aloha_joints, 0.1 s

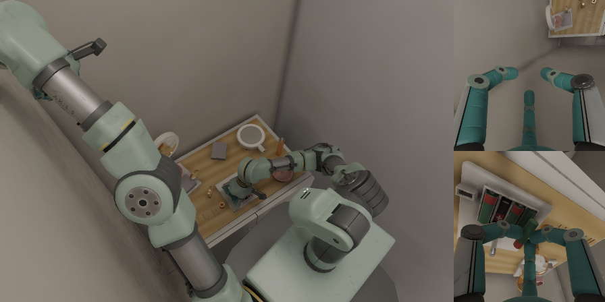R joints 30 35 -58 117 74 -105 16, 398 -129 55, 16 18 -97, 16 97 20, 9, tips 0 -18 132, 4 6 132, -10 7 131. L joints 142 -10 124 23 -65 -134 61, 584 153 772, 41 -20 -89, -89 -30 -34, 40, tips 0 28 147, 24 -14 146, -24 -14 147. Torso joints 494. Base. Camera 36 236 1265, 38 -35 -86, -69 -72 -2
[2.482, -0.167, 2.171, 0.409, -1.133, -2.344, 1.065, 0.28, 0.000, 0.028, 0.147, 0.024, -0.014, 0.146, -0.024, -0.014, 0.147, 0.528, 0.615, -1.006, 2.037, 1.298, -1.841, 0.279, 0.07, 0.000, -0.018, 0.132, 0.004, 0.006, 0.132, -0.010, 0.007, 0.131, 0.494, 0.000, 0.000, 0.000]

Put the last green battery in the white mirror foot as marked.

[2.484, -0.169, 2.170, 0.413, -1.133, -2.344, 1.063, 0.28, 0.000, 0.028, 0.147, 0.024, -0.014, 0.146, -0.024, -0.014, 0.146, 0.640, 0.618, -1.094, 1.940, 1.523, -2.035, 0.381, 0.00, 0.000, -0.014, 0.130, 0.002, 0.001, 0.128, -0.009, 0.005, 0.129, 0.494, 0.000, 0.000, 0.000]
